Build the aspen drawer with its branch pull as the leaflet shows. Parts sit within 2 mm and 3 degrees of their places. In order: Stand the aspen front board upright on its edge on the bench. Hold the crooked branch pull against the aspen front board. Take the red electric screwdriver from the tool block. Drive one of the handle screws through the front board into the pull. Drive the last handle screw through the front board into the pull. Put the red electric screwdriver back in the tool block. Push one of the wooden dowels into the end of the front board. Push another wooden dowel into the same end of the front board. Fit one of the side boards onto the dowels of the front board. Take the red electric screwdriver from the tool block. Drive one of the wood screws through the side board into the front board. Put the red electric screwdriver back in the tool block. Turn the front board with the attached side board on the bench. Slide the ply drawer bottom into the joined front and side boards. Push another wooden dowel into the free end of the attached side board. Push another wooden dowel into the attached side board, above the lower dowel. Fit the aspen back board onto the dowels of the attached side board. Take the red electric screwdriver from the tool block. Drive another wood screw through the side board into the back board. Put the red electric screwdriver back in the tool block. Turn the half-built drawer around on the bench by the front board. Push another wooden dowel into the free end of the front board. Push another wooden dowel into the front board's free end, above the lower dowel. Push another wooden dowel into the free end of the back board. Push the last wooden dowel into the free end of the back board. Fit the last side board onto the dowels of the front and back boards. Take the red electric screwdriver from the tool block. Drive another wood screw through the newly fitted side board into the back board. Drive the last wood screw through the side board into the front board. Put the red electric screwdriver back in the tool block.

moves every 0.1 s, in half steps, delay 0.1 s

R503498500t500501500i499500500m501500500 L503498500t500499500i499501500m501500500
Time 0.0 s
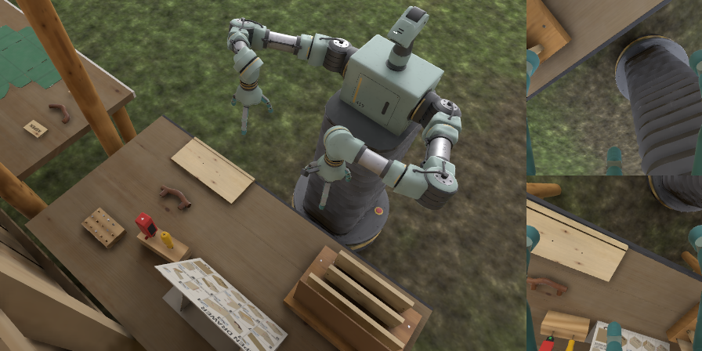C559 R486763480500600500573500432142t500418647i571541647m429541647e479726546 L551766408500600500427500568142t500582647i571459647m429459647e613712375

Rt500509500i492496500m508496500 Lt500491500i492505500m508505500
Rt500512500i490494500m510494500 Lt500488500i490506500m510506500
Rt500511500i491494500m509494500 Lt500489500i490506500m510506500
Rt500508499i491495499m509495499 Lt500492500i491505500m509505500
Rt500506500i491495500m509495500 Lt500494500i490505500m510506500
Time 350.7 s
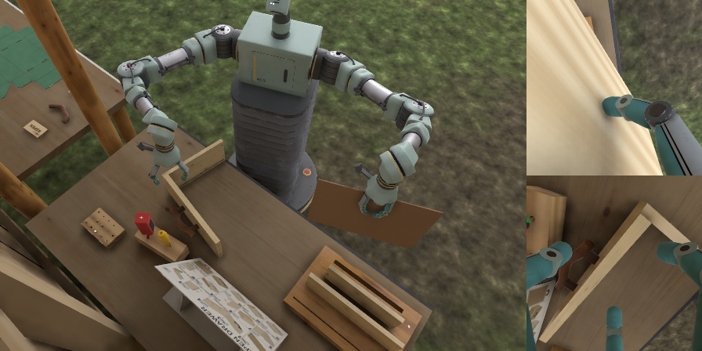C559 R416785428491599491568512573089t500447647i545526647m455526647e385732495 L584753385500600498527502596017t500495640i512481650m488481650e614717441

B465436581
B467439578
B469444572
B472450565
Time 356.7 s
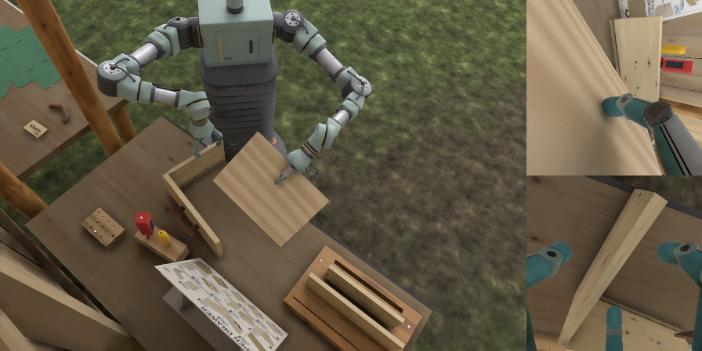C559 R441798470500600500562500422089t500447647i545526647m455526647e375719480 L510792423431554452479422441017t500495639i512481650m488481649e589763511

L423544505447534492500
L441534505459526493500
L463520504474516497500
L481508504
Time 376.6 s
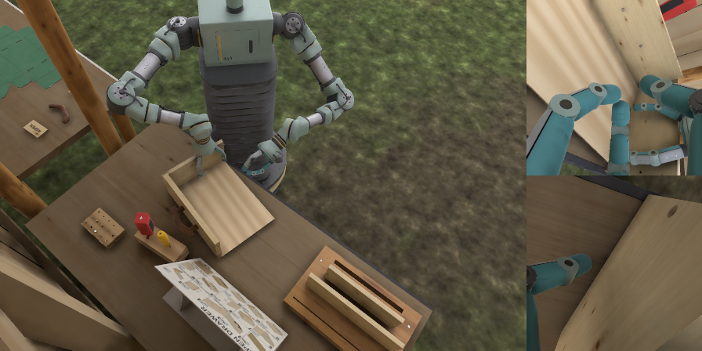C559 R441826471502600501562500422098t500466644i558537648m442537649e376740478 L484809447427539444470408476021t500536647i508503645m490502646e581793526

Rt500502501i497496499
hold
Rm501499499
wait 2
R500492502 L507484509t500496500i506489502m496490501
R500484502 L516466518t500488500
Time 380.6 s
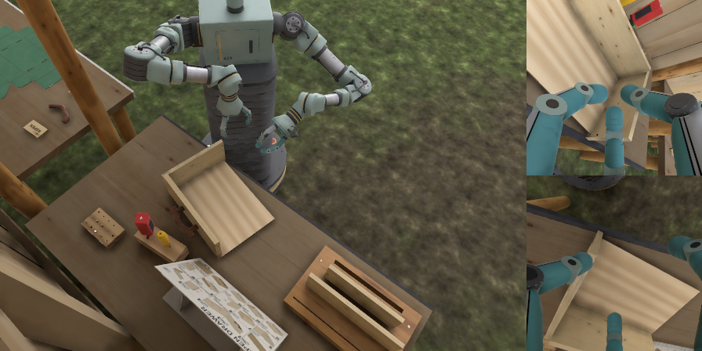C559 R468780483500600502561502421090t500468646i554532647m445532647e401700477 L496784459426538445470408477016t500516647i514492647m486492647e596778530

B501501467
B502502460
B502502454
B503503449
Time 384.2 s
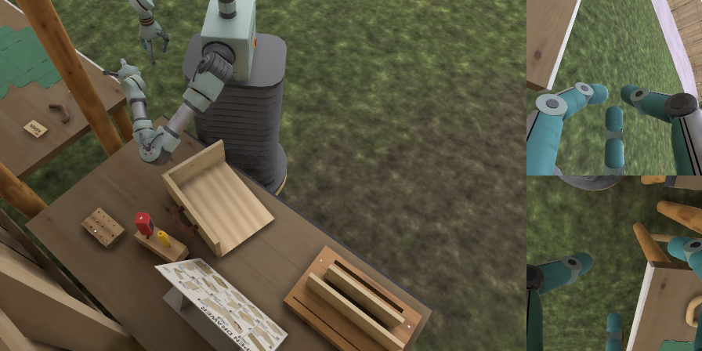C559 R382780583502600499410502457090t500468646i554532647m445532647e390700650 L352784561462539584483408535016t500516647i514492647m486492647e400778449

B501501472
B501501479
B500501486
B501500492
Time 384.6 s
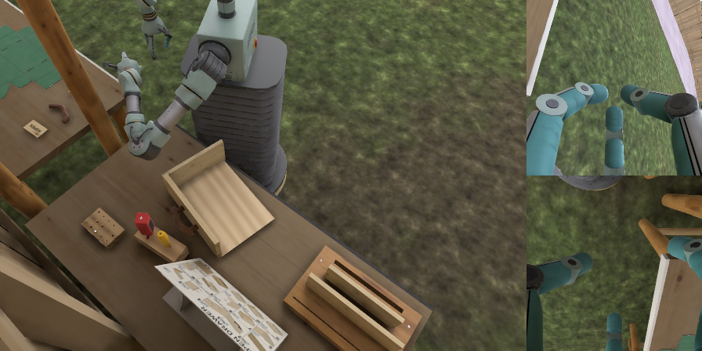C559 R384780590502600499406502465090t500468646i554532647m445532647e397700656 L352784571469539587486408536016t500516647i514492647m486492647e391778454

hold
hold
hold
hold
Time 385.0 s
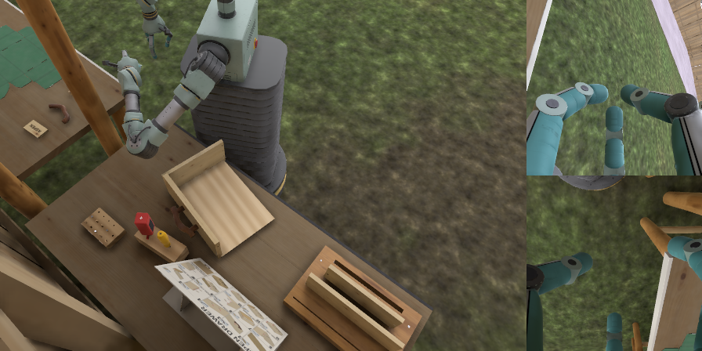C559 R384780591502600499406502466090t500468646i554532647m445532647e399700657 L352784572470539587487408536016t500516647i514492647m486492647e389778456

L514504487495502497500
L525514472489506494500
L543528444477510487500
L558542418466516483500
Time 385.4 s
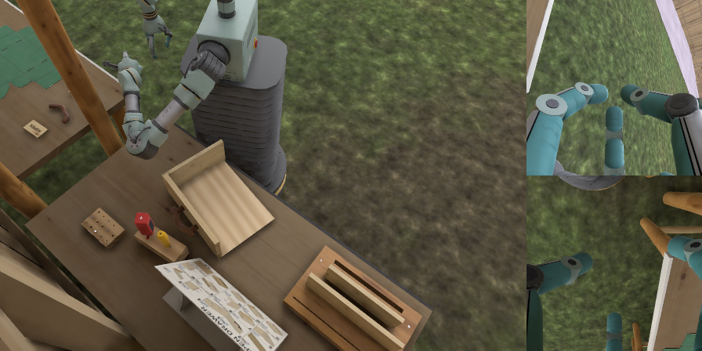C559 R384780591502600499406502466090t500468646i554532647m445532647e398700657 L353785570472541587486409539016t500516647i514492647m486492647e390777454

L569552395458518476500
L575554382454522475500
L571554372451524474500
L566552367451526472500
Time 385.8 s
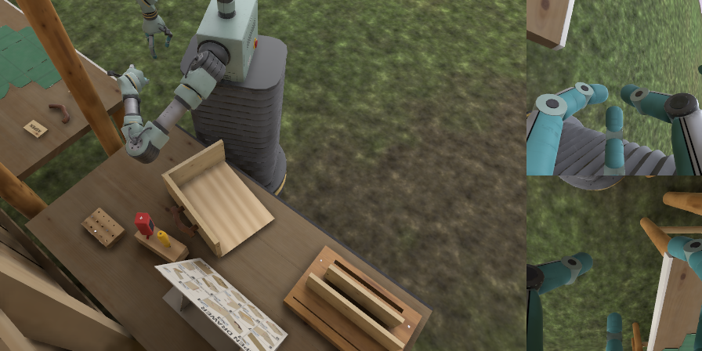C559 R384780591502600499406502466090t500468646i554532647m445532647e398700657 L363794555485561578481421558016t500516647i514492647m486492647e394768444

L554548360453528471500
L543544356455528471500
L525536349459528472500
L512530346461528472500
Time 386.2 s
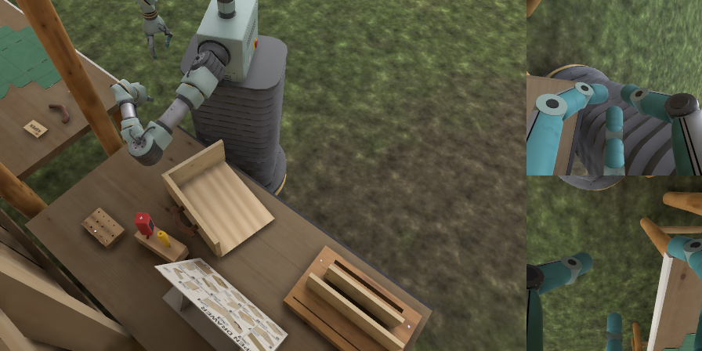C559 R384780591502600499406502466090t500468646i554532647m445532647e398700657 L371802533505579562480440578016t500516647i514492647m486492647e400757435

L495524346465528473500
L481518345468528474500
L467514346473528477500
L455510346475526479500
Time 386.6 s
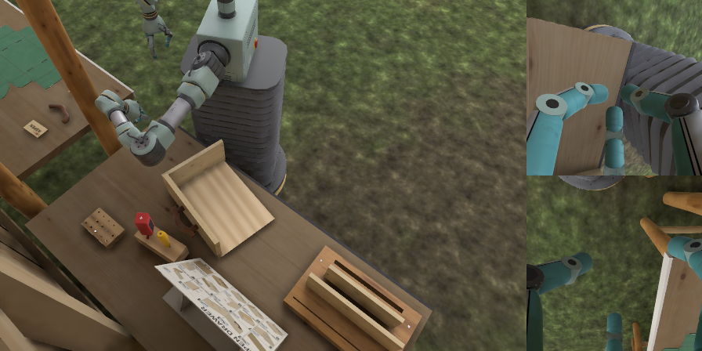C559 R384780591502600499406502466090t500468646i554532647m445532647e399700657 L371807509523586545485458589016t500516647i514492647m486492647e405751431

L443508349478524482500
L437506350480522484500
L434504353483520485500
L432504353483520489500
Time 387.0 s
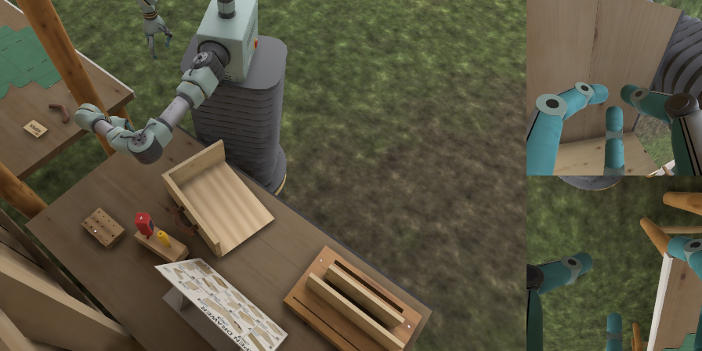C559 R384780591502600499406502466090t500468646i554532647m445532647e399700657 L363808486537587532493469595016t500516647i514492647m486492647e403748432

L432504353484518493500
L433504351485516497500
L439506348485514499500
L444510346484514503500
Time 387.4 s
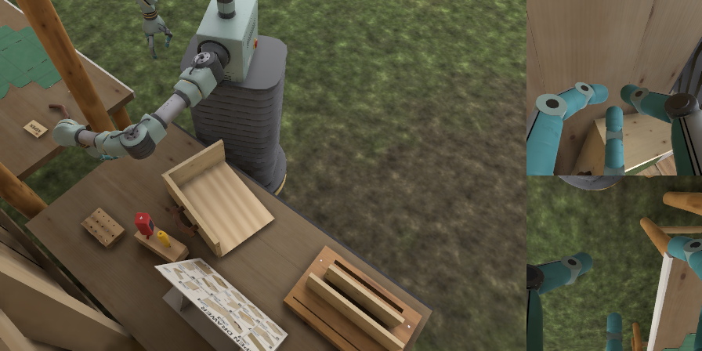C559 R384780591502600499406502466090t500468646i554532647m445532647e399700657 L353809464543587523500475597016t500516647i514492647m486492647e397746435

L454512342483512508500
L464516342483510514500
L476518340479508519500
L490522339476504523500
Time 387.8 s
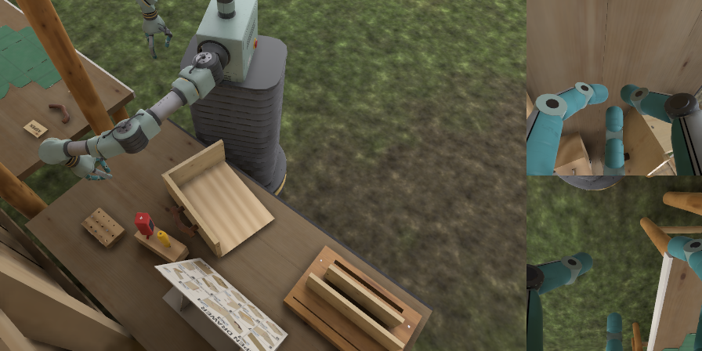C559 R384780591502600499406502466090t500468646i554532647m445532647e399700657 L345812440541590515505482598016t500516647i514492647m486492647e391744440

L502526338475502528500
L515528339472498533500
L525528339471496537500
L531528342470494539500
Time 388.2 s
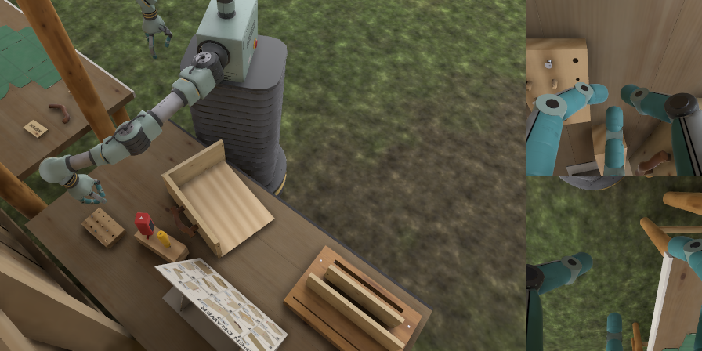C559 R384780591502600499406502466090t500468646i554532647m445532647e399700657 L345816416528596504507494600016t500516647i514492647m486492647e393745439

L539526348470492539500
L541524358470490539500
L538518381473490535500
L530512410479492527500
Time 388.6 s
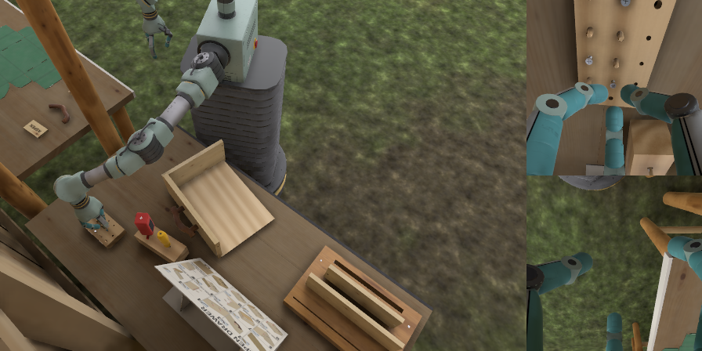C559 R384780591502600499406502466090t500468646i554532647m445532647e399700657 L349821393509599490503510599016t500516647i514492647m486492647e404746431

L519504445485494517500
hold
hold
hold
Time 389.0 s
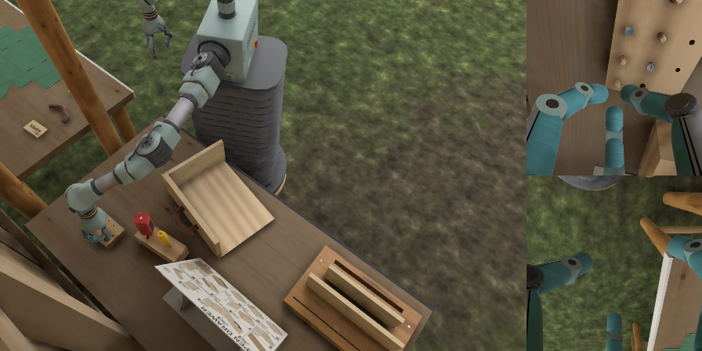C559 R384780591502600499406502466090t500468646i554532647m445532647e399700658 L352823383501598482498518598016t500516647i514492647m486492647e411746427

hold
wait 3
L503498505
hold
hold
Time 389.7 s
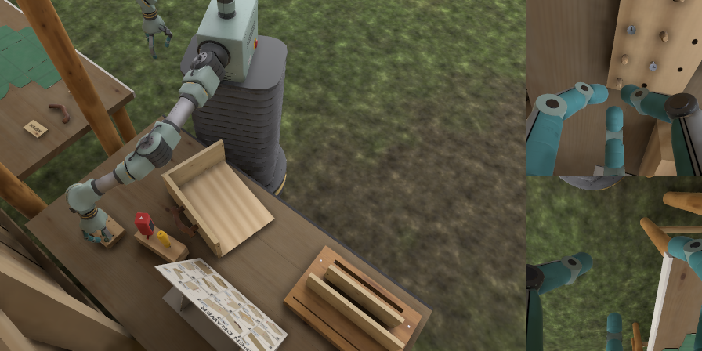C559 R384780591502600499406502466090t500468646i554532647m445532647e399700658 L352823383500598482498518598016t500516647i514492647m486492647e412745427

hold
hold
L504502501t500497499i496502498m504502498
L504508501t500491496i489507494m511506494
L504516499t500496498i495503497m505503497
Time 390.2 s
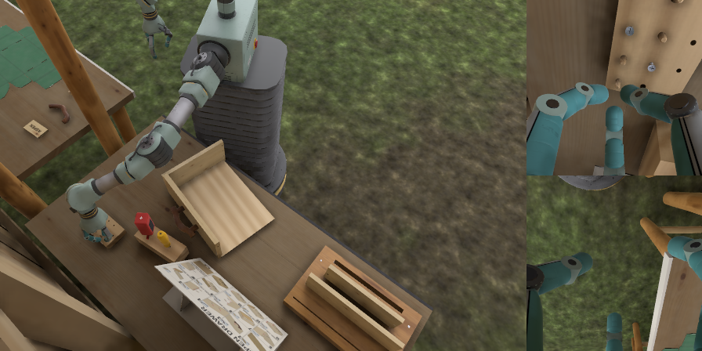C559 R384780591502600499406502466090t500468646i554532647m445532647e399700658 L352823383500598482498518598012t500515646i512493646m488493646e412745427

L502522500500500502500t500491496i489506494m511506494
L502524500t500504503i505497504m495497504
L502522502
L503518503
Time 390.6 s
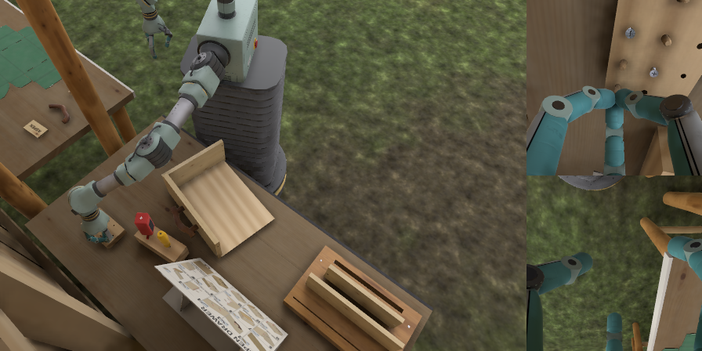C559 R384780591502600499406502466090t500468646i554532647m445532647e399700658 L352827383500598482498518598003t500510645i508496645m492496644e411747427

L503514503i503498501m497498501
Lt500501500
L502504502
hold
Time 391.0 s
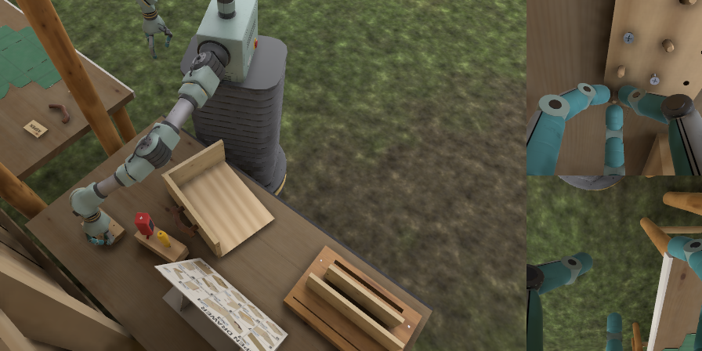C559 R384780591502600499406502466090t500468646i554532647m445532647e399700658 L352830383500598482498518598012t500513647i512493647m488493647e410749428

Lt500501500
hold
hold
L502500502t500496501i495502500m504502500
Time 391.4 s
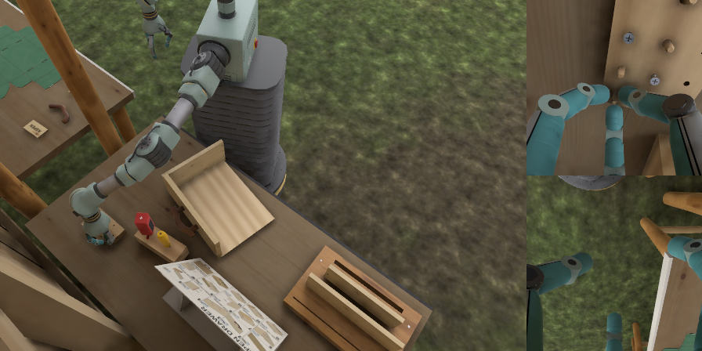C559 R384780591502600499406502466090t500468646i554532647m445532647e399700657 L352830383500598482498518598012t500513646i512493647m488493647e410749428

hold
L502502502i495503500m504503500
Lt500495500i495503500m504503500
Lt500499499i499501499m501501499
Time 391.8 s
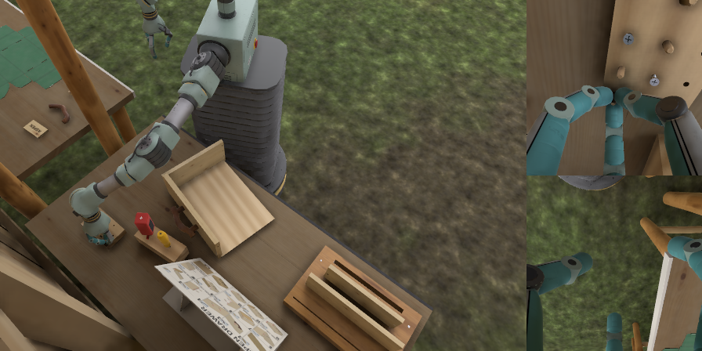C559 R384780591502600499406502466090t500468646i554532647m445532647e399700657 L352830383500598482498518598004t500509647i509495647m491495647e410749428

Lt500496498i495503497m505503497
Lt500494496i490506493m510505493
Lt500492496i488507492m512506493
hold
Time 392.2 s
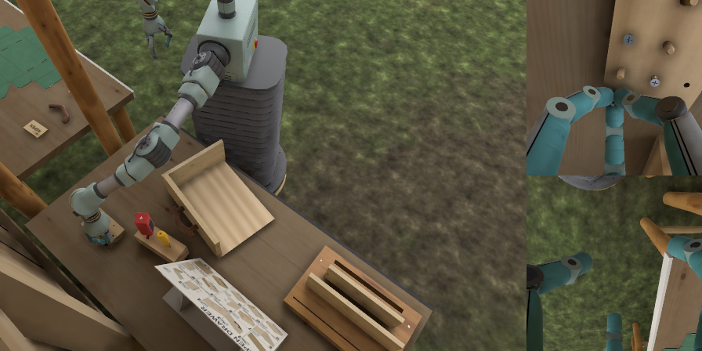C559 R384780591502600499406502466090t500468646i554532647m445532647e399700657 L352830383500598482498518598001t500508646i508496647m492495646e410749428

Lt500493497i489506493
Rt500481501i491494500m510494500
Rt500479501i492495500m509494500 L504494501
Rt500482500 L504490501
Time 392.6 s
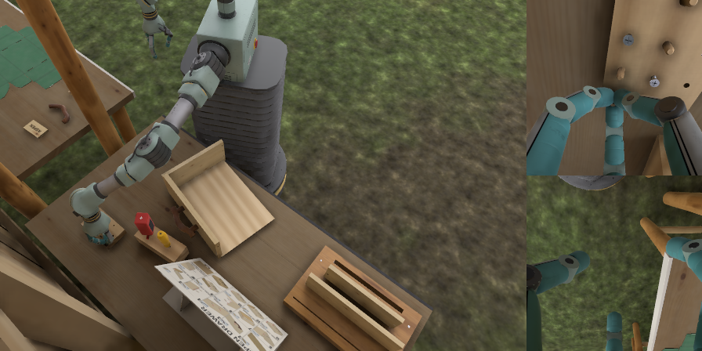C559 R384780591502600499406502466090t500460647i551529647m449530647e399700657 L352830383500598482498518598001t500507646i507496646m492495646e410749428

L504482501
L502472502
L503460503500500500500
L502452508502500500500
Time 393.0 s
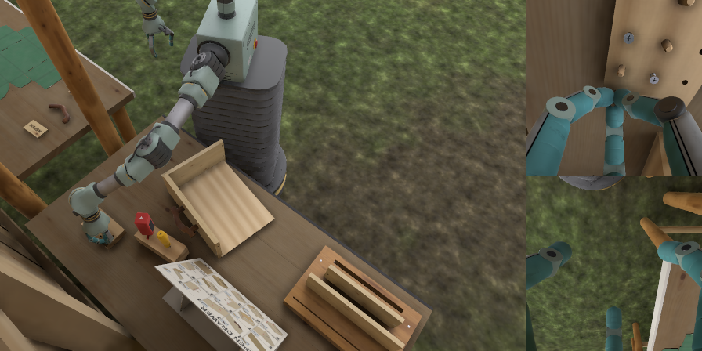C559 R384780591502600499406502466091t500447647i547527647m454527647e399700657 L352828383500598482498518598001t500507646i507496646m492495646e410748428

L502448526508502498500
L498446549516502497500
L496452587527504494500
L493460618539504490500
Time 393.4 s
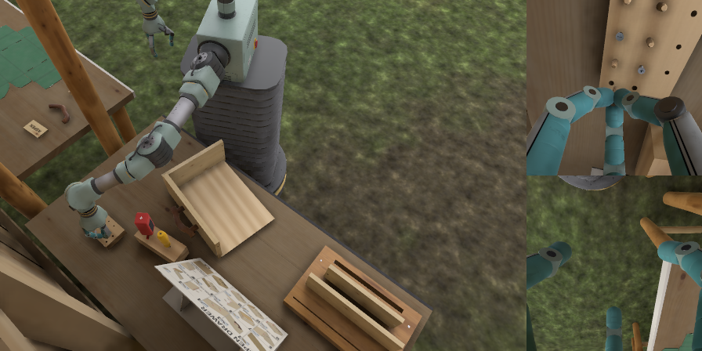C559 R384780591502600499406502466091t500447647i547527647m454527647e399700658 L352821386501599486499514599001t500507646i507496646m492495646e412745426

L492466645547506490500
L493468657551506489500
L494468663551506491500
L496468662553504491500i489505494
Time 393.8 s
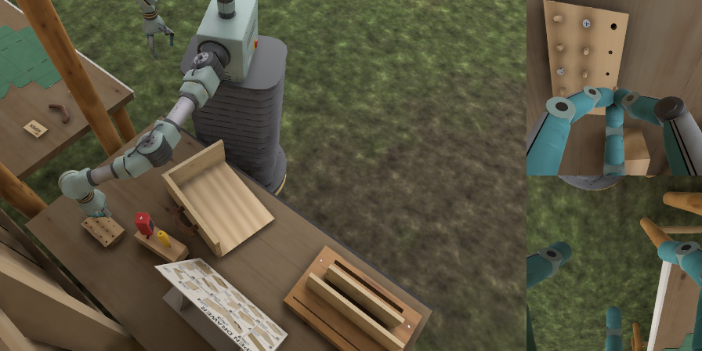C559 R384780591502600499406502466091t500447647i547527647m454527647e399700658 L350816407506599509502491600001t500507646i507496646m492495646e413743426

L497466664554504493500
L500466664554504495500
L502466663554504496500
L506466662553504497500
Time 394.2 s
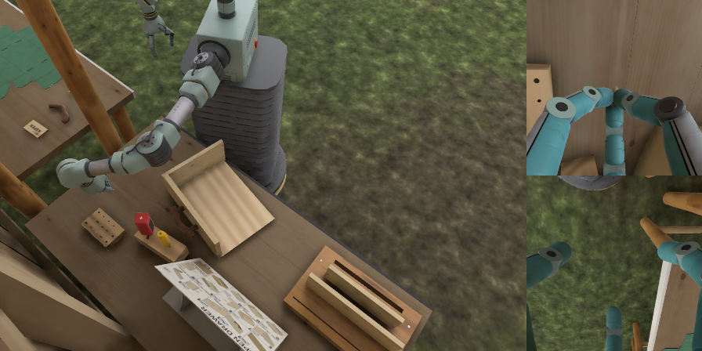C559 R384780591502600499406502466091t500447647i547527647m454527647e399700657 L349812432510593535503465594001t500507646i507495646m492495646e412743426

L510464661553504499500
L515464663553504499500
L518464662555504498500
L522464661555504498500
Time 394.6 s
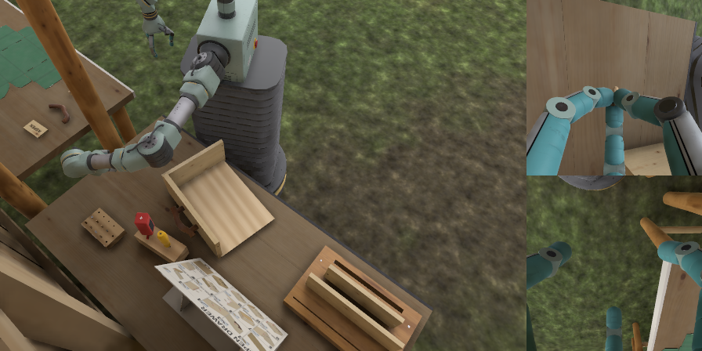C559 R384780591502600499406502466091t500447647i547527647m454527647e399700657 L350807457512581558505441581001t500507646i507495646m492495646e413744426

L526464660555504498500
L531464661555502498500
L535462660555502498500e493512504
L536462658557502498500e491516506
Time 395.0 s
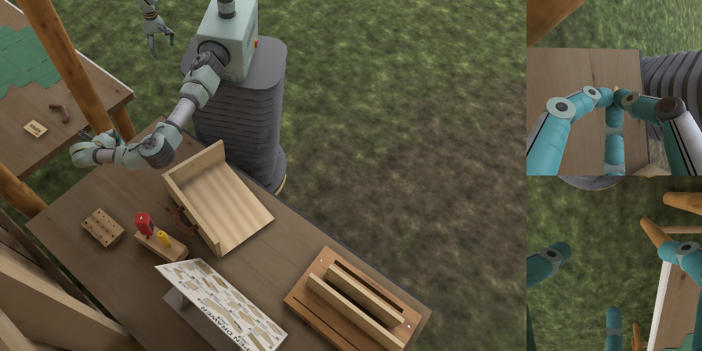C559 R384780591502600499406502466091t500447647i547527647m454527647e399700657 L354801482514562578506421561001t500507646i507495646m492495646e414746426

L537462654554502496500
L537462645552502495500
L533468624544500495500
L526474595534500497500
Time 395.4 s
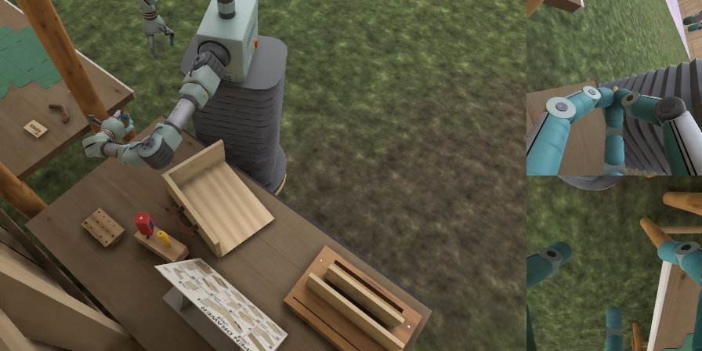C559 R384780591502600499406502466091t500447647i547527647m454527647e399700657 L359796505516538591505407538001t500507646i507495646m492495646e412748427

L519482559522500497500
hold
hold
hold
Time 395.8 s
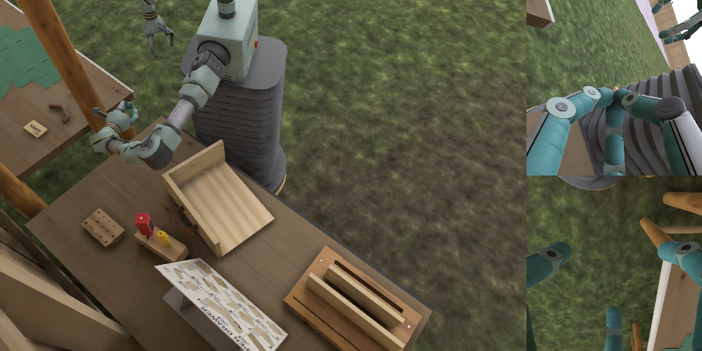C559 R384780591502600499406502466091t500447647i547527647m454527647e399700657 L362793514516526595503404526001t500507646i507495646m492495646e411751428

hold
Li488505493m511504494
B500500501
B496502508
B490505523
B482510540
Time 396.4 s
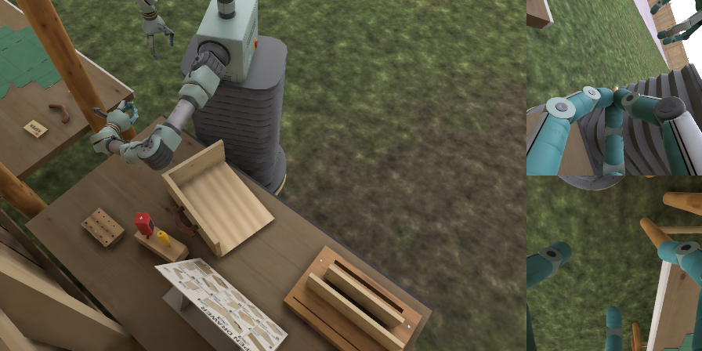C559 R384780591502600499406502466091t500447647i547527647m454527647e398700657 L362793514516526595503403526001t500507646i507495646m492495646e412751427

B475513556
B469515566
B466516574
B466517576
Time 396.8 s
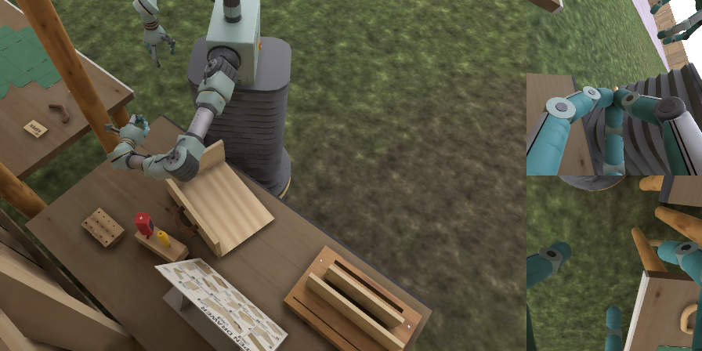C559 R389780572502600499412502453091t500447647i547527647m454527647e394700639 L378793493503526597499403526001t500507646i507495646m492495646e439751414

B467516574
B470514567
B475512556
B482509541
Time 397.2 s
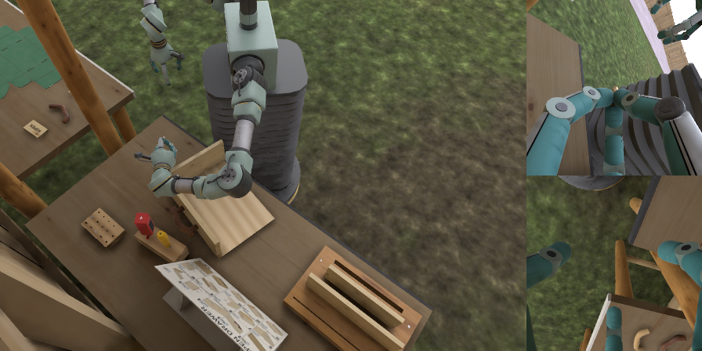C559 R400780547502600500423502436091t500447647i547527647m454527647e391700614 L406793467483526595494403525001t500507646i507495646m492495646e481751403

B489506524
B495503512
B495506515
B491512529
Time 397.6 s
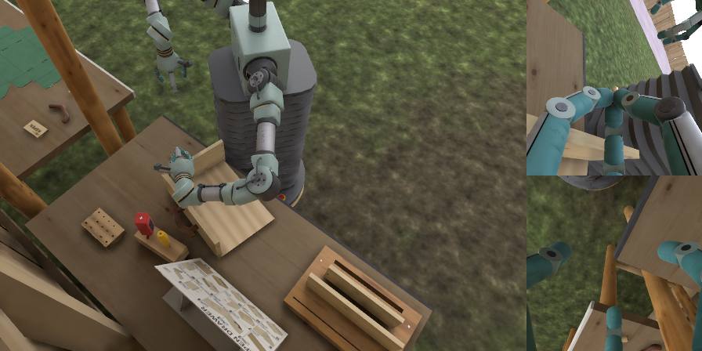C559 R407780537502600500429502430091t500447647i547527647m454527647e392701604 L419793458475526593492403525001t500507646i507495646m492495646e499752400

B485519547
B480524560
B477528570
B475530574
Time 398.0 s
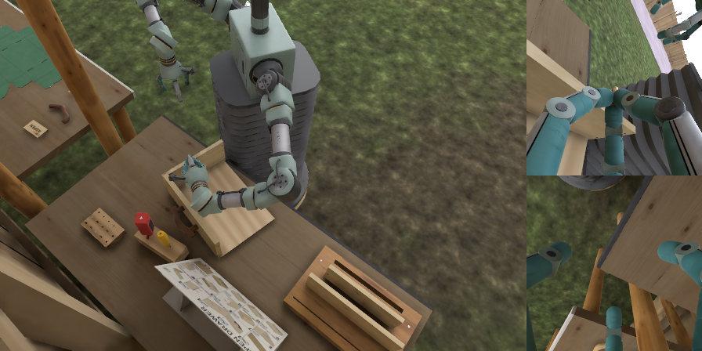C559 R414780523503600500437502422091t500447647i547527647m454527647e392700586 L434793445465526590489404524001t500507646i507495646m492495646e522751396

B475529574
B477526569
B480523560
B485518546
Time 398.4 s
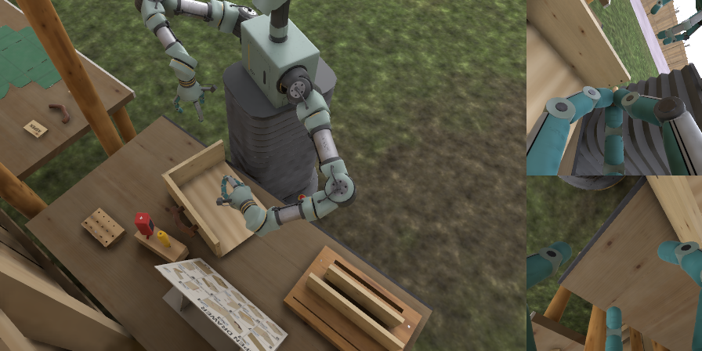C559 R434780497502600501454502411091t500447647i547527647m454527647e399700556 L470793425447526581485403521001t500507646i507495646m492495646e564751396

B490512530
hold
hold
hold
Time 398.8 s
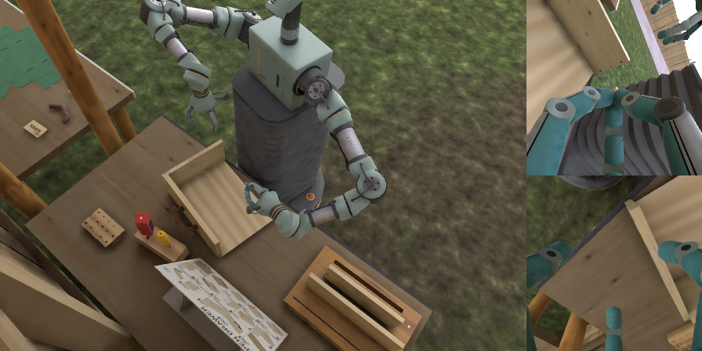C559 R444780487502600501463502407091t500447647i547527647m454527647e404701542 L487793419440526576483403519001t500507646i507495646m492495646e583751399

hold
hold
hold
hold
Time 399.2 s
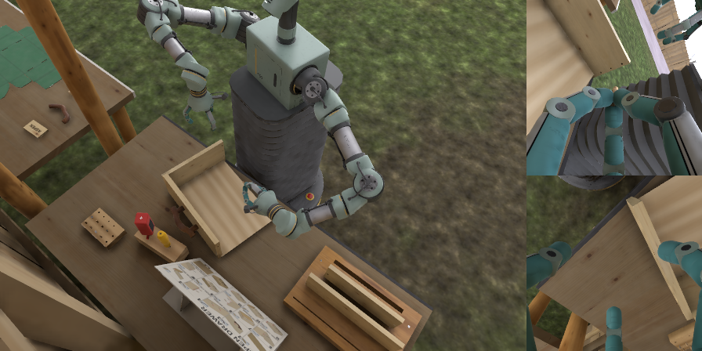C559 R443780488502600501462502407091t500447647i547527647m454527647e404700542 L485793420440526576483403519001t500507646i507495646m492495646e583751399

hold
hold
hold
hold
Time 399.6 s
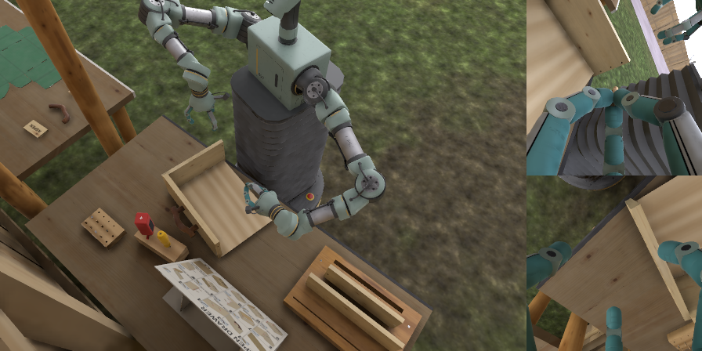C559 R443780487502600501462502407091t500447647i547527647m454527647e404700542 L486793419440526576483403519001t500507646i507495646m492495646e583751398

hold
R502498501500498500500 L501498506
R500498503500492500500 L495508516
R500500500500482500500 L488520533
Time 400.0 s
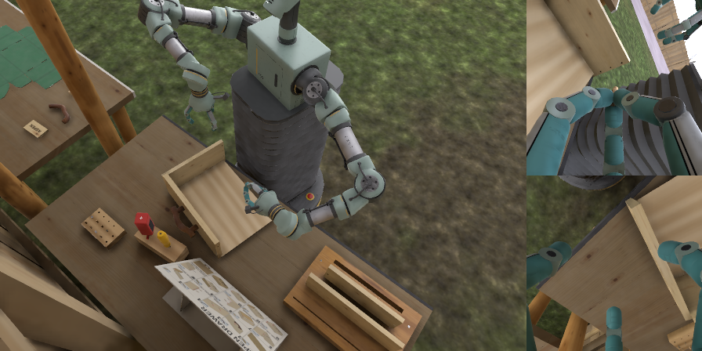C559 R443780488502600501462502407091t500447647i547527647m454527647e404700542 L486793420440526576483403519001t500507646i507495646m492495646e583751398

R498504499498464499500 L477542562
R499506494498448499500 L465560589
R500508493498434499500 L458576608
R499508492500426500500 L453584619
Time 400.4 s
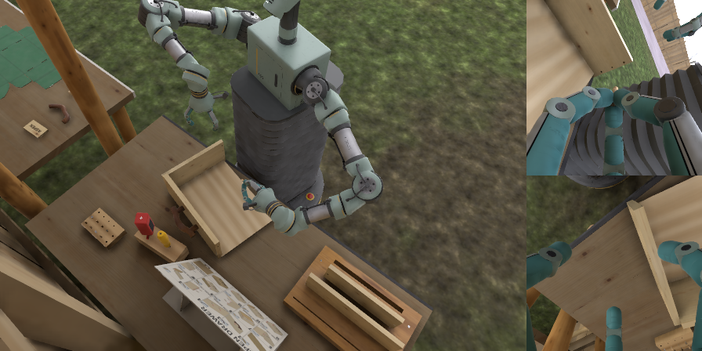C559 R443781487502600501476502403091t500447647i547527647m454527647e403703542 L483798426440526576483403519001t500507646i507495646m492495646e581754398

R501510491498424499500 L451588625499500502500
R500510490498422499500 L451590628
R500510490498422499500 L450590630
R499510492498422499500 L451588628e429584515
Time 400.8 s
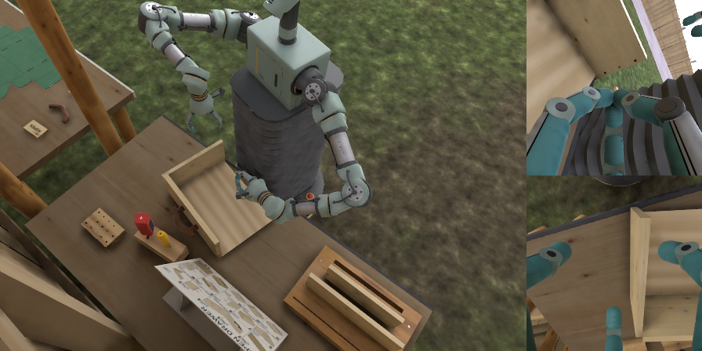C559 R443782485502600501514501401091t500447647i547527647m454527647e401708540 L476811444440526576483403519001t500507646i507495646m492495646e575765399

R499508492498422499500 L454582617e430580518
R499510492498422499500 L458572605498502499500e433572521
R499510492499422502500 L464556583e443560520
R501510491499422502500 L470540562e453546517
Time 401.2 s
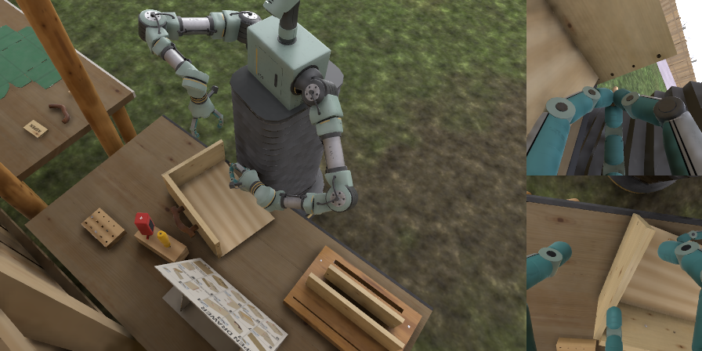C559 R443784484503600502552500414091t500447647i547527647m454527647e400715538 L469824462440525576484403519001t500507646i507495646m492495646e565777402

R501510491497422500500 L478526541e466530512
R501508491498420499500e495554486 L484514528e477520508
R500508490498420499500 L491506516e485510504
R500510490498420499500 Le492506501
